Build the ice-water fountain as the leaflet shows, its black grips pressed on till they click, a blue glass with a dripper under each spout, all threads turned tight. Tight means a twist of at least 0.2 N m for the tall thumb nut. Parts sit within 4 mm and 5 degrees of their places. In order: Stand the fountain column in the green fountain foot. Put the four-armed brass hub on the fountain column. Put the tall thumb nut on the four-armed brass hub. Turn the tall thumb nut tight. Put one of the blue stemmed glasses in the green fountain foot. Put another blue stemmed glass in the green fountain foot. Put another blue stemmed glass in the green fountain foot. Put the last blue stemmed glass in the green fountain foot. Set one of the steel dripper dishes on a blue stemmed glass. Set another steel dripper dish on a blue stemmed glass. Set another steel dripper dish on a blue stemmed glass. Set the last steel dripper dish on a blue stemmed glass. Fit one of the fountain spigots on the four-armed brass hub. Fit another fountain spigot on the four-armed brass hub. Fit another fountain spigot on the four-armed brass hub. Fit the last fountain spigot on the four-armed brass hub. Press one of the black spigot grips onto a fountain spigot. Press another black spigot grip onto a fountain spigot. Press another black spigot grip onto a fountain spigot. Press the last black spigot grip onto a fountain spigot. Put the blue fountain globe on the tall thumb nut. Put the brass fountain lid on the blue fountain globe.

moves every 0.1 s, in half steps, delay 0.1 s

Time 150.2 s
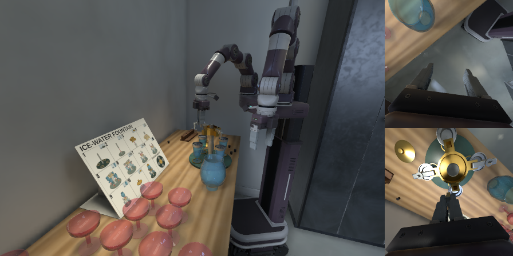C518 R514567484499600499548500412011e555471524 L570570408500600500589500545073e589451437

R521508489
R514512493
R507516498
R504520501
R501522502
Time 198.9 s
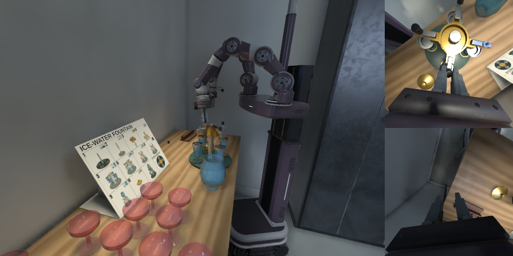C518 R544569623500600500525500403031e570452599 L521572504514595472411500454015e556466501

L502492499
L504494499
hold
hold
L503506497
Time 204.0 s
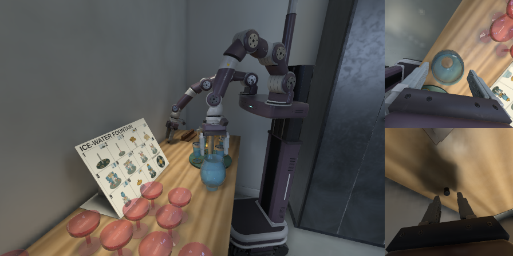C518 R457617551473594479561500421040e526519566 L526584419503597476401500486094e557468449

hold
L501498502
R503498503 L501498504
hold
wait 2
R503510505500498500500
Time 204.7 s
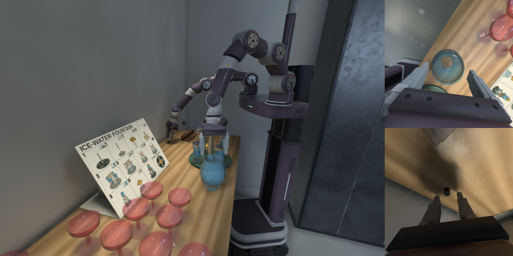C518 R457617551473594479561500421040e526519566 L526584420503597476401500486094e557468449

R502524509
R502530507
R501526502
R504516501
hold
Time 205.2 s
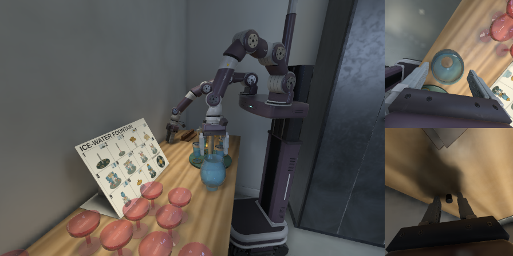C518 R457624552474594479562499421040e527526566 L526584420503597476401500486094e557468449

hold
hold
R502496500500500500460
hold
R502498500
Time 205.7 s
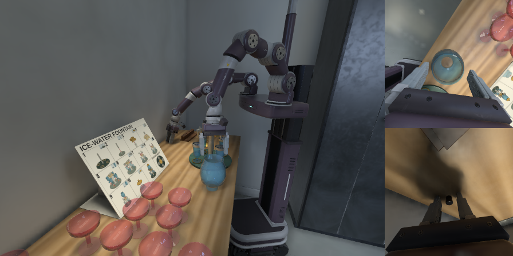C518 R457624552473594479562500421022e527526566 L526584420503597476401500486094e557468449

hold
R504494501
R504478499
R506458493
R516446477500496500500
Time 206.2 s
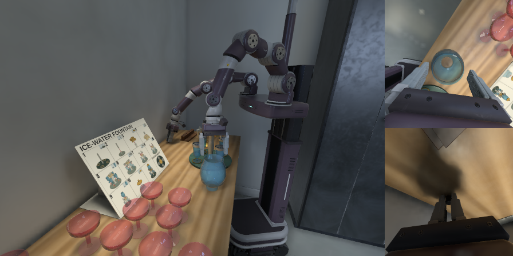C518 R457621552473594479562500421015e527524566 L526584420503597476401500486094e557468449

R527440459500492498500
R536436439501488496500
R543432426499484496500
R549432420499480496500
R552434416499476496500
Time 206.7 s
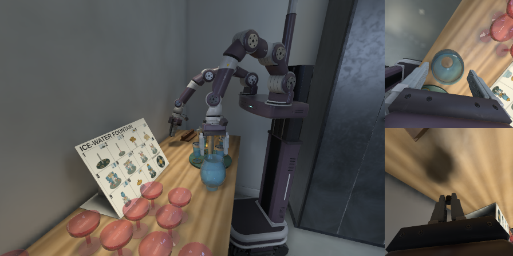C518 R466605537476594476569500428015e528504559 L526584420504597476401500486094e557468449

R553434414499476496500
R553436414499476496500
R553438414499474496500
R555438415499474496500
R555438415500474494500
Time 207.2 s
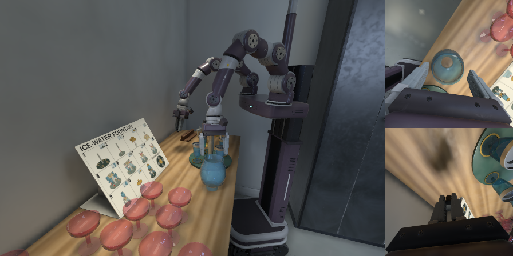C518 R480587514485595472584498446015e536486547 L526584420503597476401500486094e557469449

R555440415500474494500
R555440415499476496500
R557440415499478496500
R556444419499480498500
R555452429499484498500
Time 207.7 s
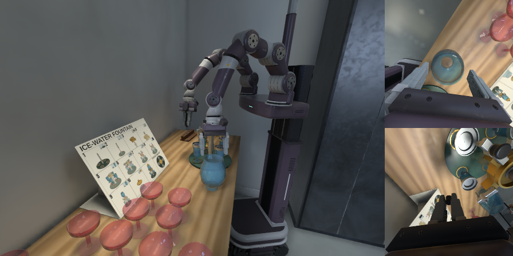C518 R495571490494595470594495465015e545475536 L526584420503597476401500486094e557469449

R552462441500488498500
R547472454500490498500
R542488473
R535500490
R521502499
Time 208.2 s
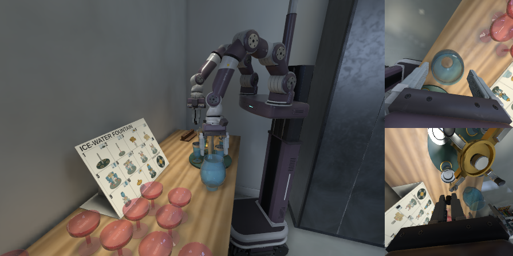C518 R507565477498595470596494473015e553470530 L526584420503597476401500486094e557469449

hold
hold
hold
R512504503 L501516504
R522510503 L502532507
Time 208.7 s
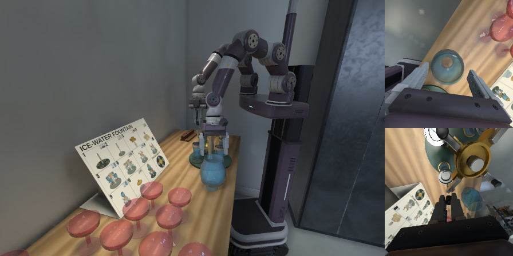C518 R509565477498595470596494473015e554469529 L526585420503597476401500486094e557469449

R518512502 L503536505
R508512502 L501532504
R503514503 L500518502
R503512505
R503512505
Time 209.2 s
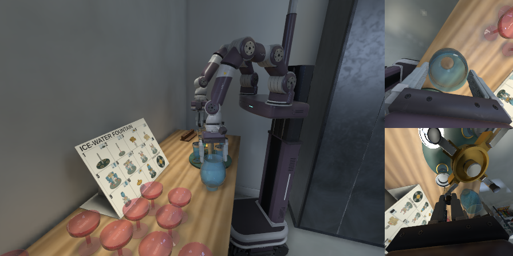C518 R511568477498595470596494474015e554469529 L526593420504597476401500486094e554475448

hold
hold
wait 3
L501496504
hold
hold
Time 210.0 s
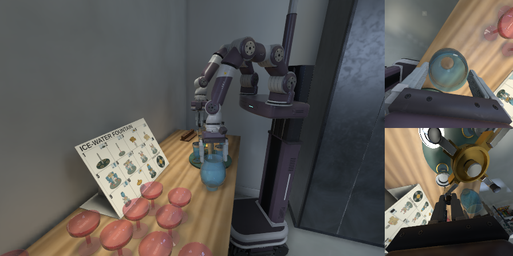C518 R511568477497595469596494474015e554470529 L526593420503597476401500486094e554475448

hold
R503496505
R501484502
R491480496
R484484492
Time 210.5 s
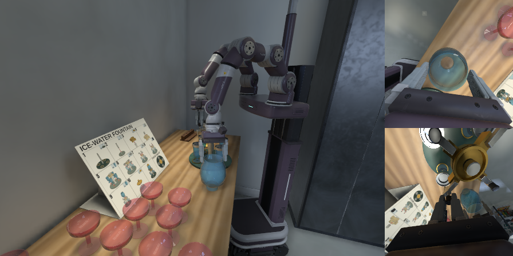C518 R511566477498595470596494473015e555469529 L526593421503597476401500486094e554475448

R487492495
hold
hold
hold
hold
R513502507
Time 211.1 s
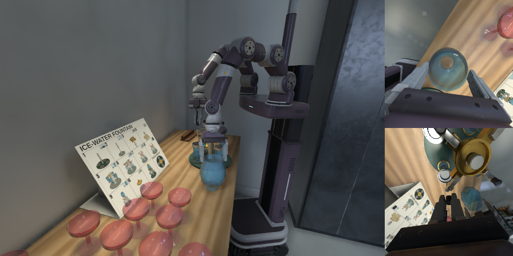C518 R508565476498595470596494473015e554470529 L526593421503597476401500486094e554475448

R519508513
R517512513
R511512507
R505514503
R503514503
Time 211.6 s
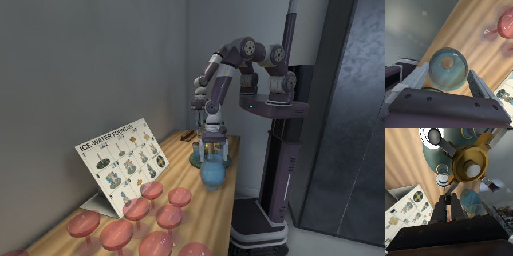C518 R511568477498595470596494473015e555469529 L526593421503597476401500486094e554475448

R501508502
hold
L501498502
hold
hold
R501504502
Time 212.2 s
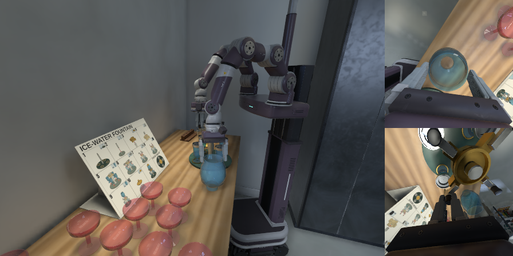C518 R511570478498595470596494473015e554470529 L526593421503597476401500486094e554475448

R503508503
R503512503
R503518503
hold
R503514503
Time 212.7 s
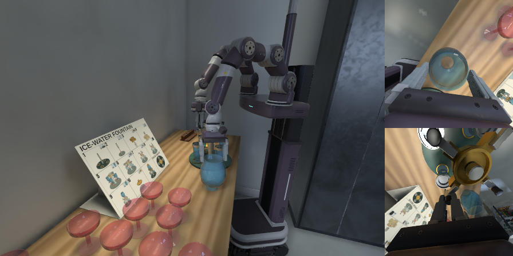C518 R511570478497595469596494473015e554471529 L526593421503597476401500486094e554475448

R503508503
R503500503
R503496503
R501492502
R501492502
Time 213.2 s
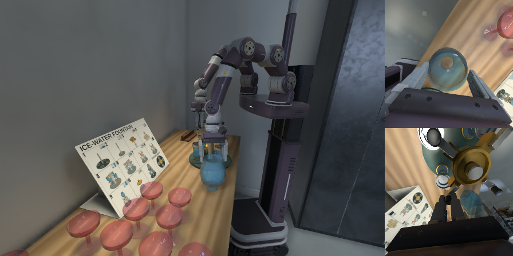C518 R512570478498595470596494473015e554471529 L526593420503597476401500486094e554475448

hold
hold
hold
R501504502
R503508503
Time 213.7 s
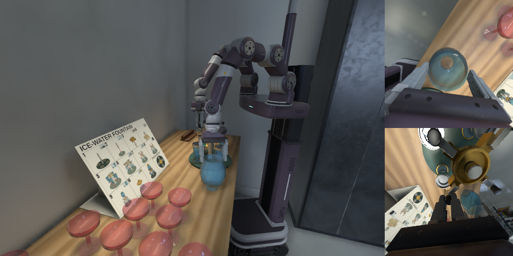C518 R511570478498595470596494473015e554470529 L526593421503597476401500486094e554475448

hold
hold
R501504502500500500516 L502498500498500501460
L502498500498500501460
L501498502500500500460
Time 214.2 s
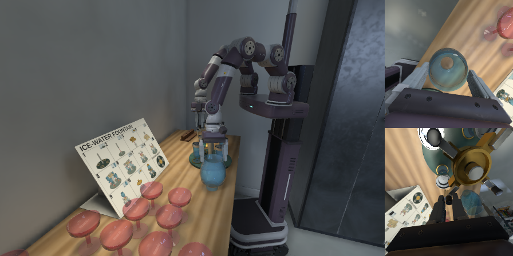C518 R511571478498595470596494473031e554471529 L526593420503597475401499486087e554475448

L501498502500500500490
R503494503 L501494502500500500490
R504480509 L501478502500500500490
R504464516 L501458504
R504458534502502500500 L498438510500504500500
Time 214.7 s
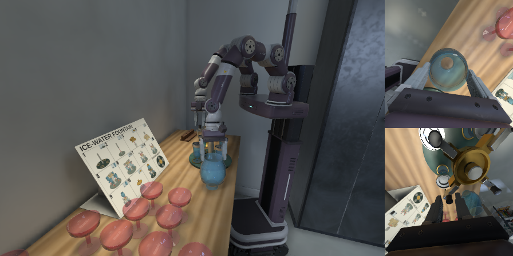C518 R511568478498595470596494473031e554470529 L526590420503597476401500486087e554474448

R501460552504506501500 L493424519500508500500
R500470574506512500500 L486412531500512502500
R497478592511518497500 L479404542500518502500
R496486606517524496500 L479402552498520500500
R496492613520530495500 L478404561498522500500
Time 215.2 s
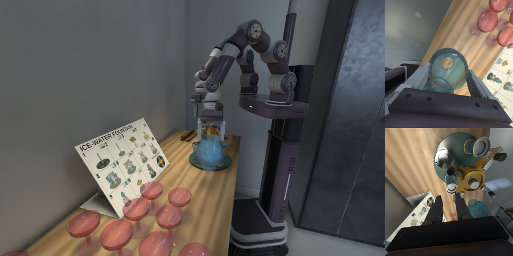C518 R511560497495597476593495462031e558460538 L522568428500597475400499498087e561458455

R498500615520532493500 L481406567500526500500
R498506615520530493500 L484408572500528500500
R498514607518526494500 L489412578500528502500
R499520595516522494500 L493418583502528500500
R501524579514518495500 L500424589502528500500
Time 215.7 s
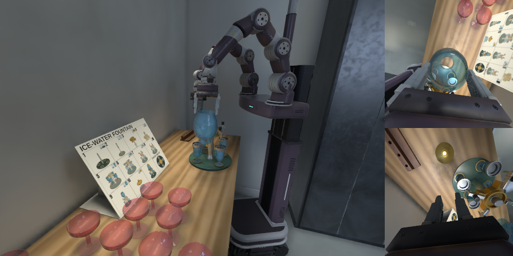C518 R510562526497600494579498439031e557455548 L517544447494597475403500523087e573444468

R500526564509514496500 L507428593500526500500
R500524548 L519436596500526500500
R502520533504504499500 L527446598502524500500
R501512519 L536462594502520500500
L542476585500518500500
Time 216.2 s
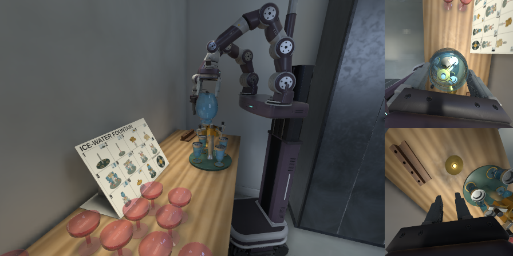C518 R509568540500600500573500431031e553458553 L521527473488597478411499545087e586436478

R502498500 L542494570500514500500
L538510555502508500500
L527522534502504500500
L515526516
L507516506
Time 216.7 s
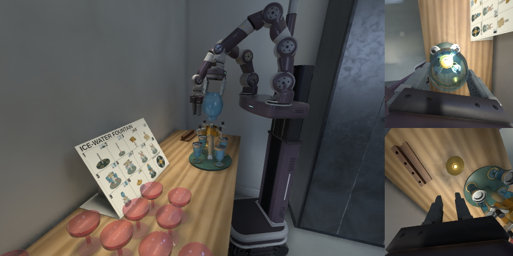C518 R509568541500600500573500431031e553459553 L530529487486597479415499553087e593435482

hold
hold
hold
hold
hold
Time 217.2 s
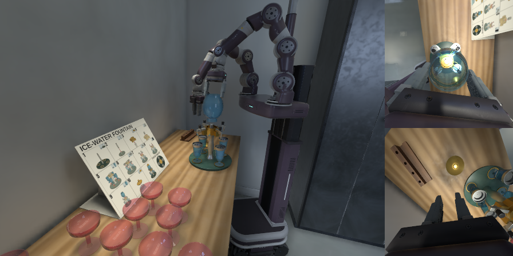C518 R509568541500600500573500431031e553458553 L530531488486597479415499553087e593435482

L502498499
hold
hold
hold
L504512499
L502526499
